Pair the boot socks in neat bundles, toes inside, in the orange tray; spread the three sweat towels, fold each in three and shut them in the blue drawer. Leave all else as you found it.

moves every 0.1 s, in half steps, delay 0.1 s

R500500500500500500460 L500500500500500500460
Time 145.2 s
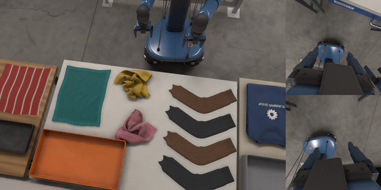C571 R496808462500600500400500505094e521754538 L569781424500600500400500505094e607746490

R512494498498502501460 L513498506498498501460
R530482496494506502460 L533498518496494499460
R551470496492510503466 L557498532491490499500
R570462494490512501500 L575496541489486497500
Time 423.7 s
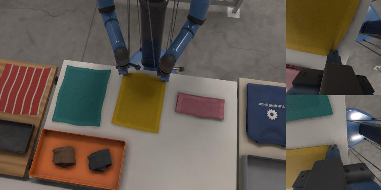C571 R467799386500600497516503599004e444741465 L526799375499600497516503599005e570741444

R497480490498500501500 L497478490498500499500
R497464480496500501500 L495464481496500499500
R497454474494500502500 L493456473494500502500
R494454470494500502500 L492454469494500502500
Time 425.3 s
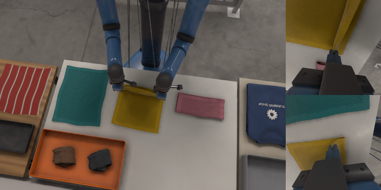C571 R461789355501600508516492598004e453743429 L519789342501600508516492598004e551743410

R493538475524500496500 L495538472524500496500
R495530481520500497500 L496530478520500497500
R496520486514500498500 L498520486514500498500
R498510494 L498510494
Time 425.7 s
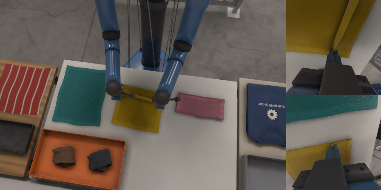C571 R460796351503598522515478596004e453741417 L518796337504597522516478596004e546739398

R500502500502500499500
R501498504
L501498502
R500500500502500499500 L500500500502500499500
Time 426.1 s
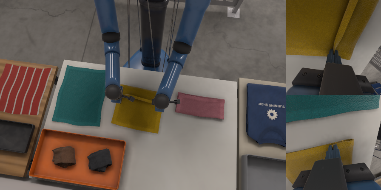C571 R460797350504597523515476596004e453741416 L518797337504597523516477596004e546739397

L500500500
R500500500500500500516 L500500500502500499516
R501498502500500500500
L501498502
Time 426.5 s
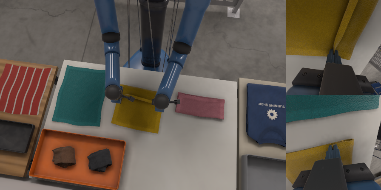C571 R460797350504597524515476596004e453741416 L518797337504597524516476596004e546739397

hold
hold
hold
R499500498498500501500 L499500496498500501500
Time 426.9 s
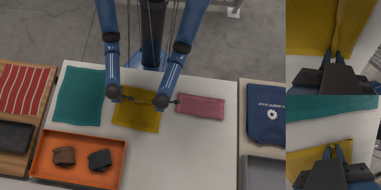C571 R460797350504597524515476596020e453740416 L518797337504597524516476596020e546739397

R498500492494500502500 L500498492492500502500
R498500486490500501500 L498498486488500503500
R496500478488500501500 L496500478488500501500
R494500470488500503500 L494502470488500501500
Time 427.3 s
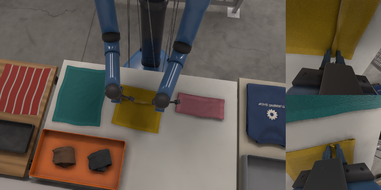C571 R460797347503598517515482597020e453741417 L518796334503599517516483597020e546739398

R494500462488500503500 L495500464488500503500
R495500466490500501500 L496498468490500503500
R497498482494500500500 L497498482
hold
